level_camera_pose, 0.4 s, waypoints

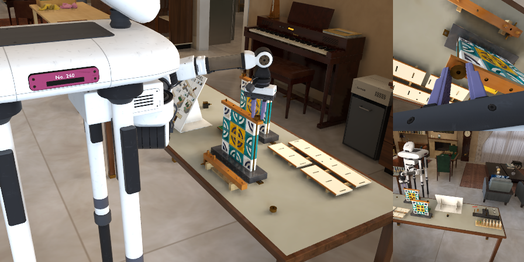R 245 606 1441, -1 100 0, -92 -1 38, 25. Base. Camera 883, 1 43 90, 100 -2 0
R561652610499600500408499538025 B500500500

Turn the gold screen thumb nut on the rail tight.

R561652610499600500408499539042
